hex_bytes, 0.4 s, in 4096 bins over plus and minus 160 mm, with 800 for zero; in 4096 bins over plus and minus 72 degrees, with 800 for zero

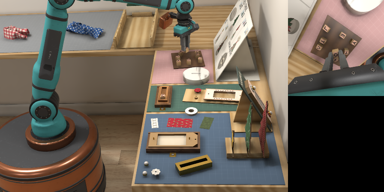R 118 992 2002, -1 100 -1, -70 -1 -72, 19. Camera 1862, -4 53 85, 100 8 0

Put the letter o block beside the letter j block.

A58C328017CD7F4975FFF
